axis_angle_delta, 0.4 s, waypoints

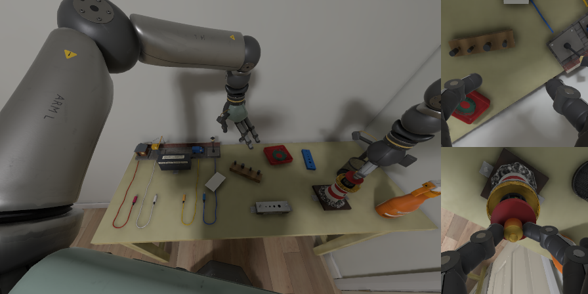R 513 -424 198, 0 0 -100, 74 -67 0, 17, tips 0 -19 145, 23 84 143, 0 15 147, -23 78 145. L 596 42 239, 0 0 -100, 53 85 0, 65, tips 0 42 145, 23 -102 129, 0 -41 147, -23 -102 129. Base. Head 10 46. Camera 135 12 640, 68 12 -72, 17 -98 0

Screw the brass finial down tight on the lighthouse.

right position: 0.0 0.0 0.0; rotation: 0.00 0.01 -1.00 2.5; gripper: 2.4; thumb: 0.0 -0.4 0.0; index: 0.0 0.4 -0.2; middle: 0.0 0.4 0.0; ring: 0.0 0.5 -0.2
left position: 0.0 0.0 0.0; gripper: 6.6; thumb: 0.0 0.0 0.0; index: 0.0 -0.1 0.0; middle: 0.0 0.0 0.0; ring: 0.0 0.0 0.0
base: 0.0 0.0 0.0
head: -0.1 -0.1
